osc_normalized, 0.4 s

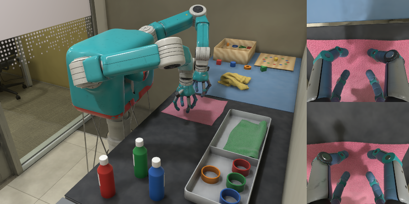R 331 74 844, 0 0 -100, -60 80 0, 52, tips 0 -33 123, 33 0 124, 0 33 124, -32 0 123. L 355 260 842, -1 0 -100, 80 60 -1, 52, tips 0 33 123, 33 0 123, 0 -33 123, -33 0 123. Base. Camera 630 -990 1465, -35 81 -47, 92 39 -2

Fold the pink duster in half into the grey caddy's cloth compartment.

[0.002, 0.007, -0.179, 0.012, 0.007, -0.001, 0.17, 0.000, 0.000, 0.000, 0.000, 0.000, 0.000, 0.000, 0.000, 0.000, 0.000, 0.000, 0.000, -0.003, 0.004, -0.176, 0.002, 0.010, 0.002, 0.17, 0.000, 0.000, 0.000, 0.000, 0.000, 0.000, 0.000, 0.000, 0.000, 0.000, 0.000, 0.000, 0.000, 0.000, 0.000]
